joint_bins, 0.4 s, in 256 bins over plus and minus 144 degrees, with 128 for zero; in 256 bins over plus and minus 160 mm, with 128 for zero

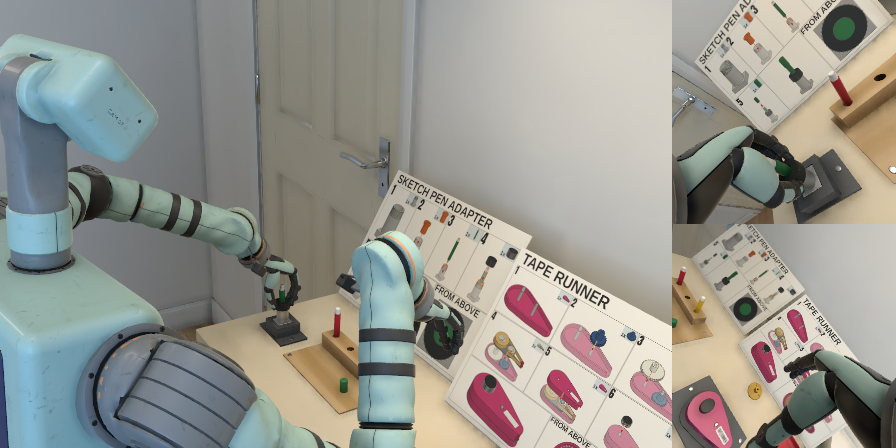R joints 43 13 -12 116 72 -151 91, 499 -132 225, 0 0 -100, 100 0 0, 81, tips 13 -10 103, 18 89 104, 3 90 105. L joints 68 62 -83 69 81 -37 44, 626 368 69, 0 0 -100, -100 2 0, 22, tips 13 -22 104, 20 -57 105, 5 -56 105. Torso joints 280. Camera -273 -811 851, 61 69 -38, 75 -66 0

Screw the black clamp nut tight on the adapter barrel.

128 128 128 128 128 128 128 255 128 128 128 128 128 128 128 128 128 122 125 140 117 158 122 77 21 128 125 126 128 129 128 128 129 128 128
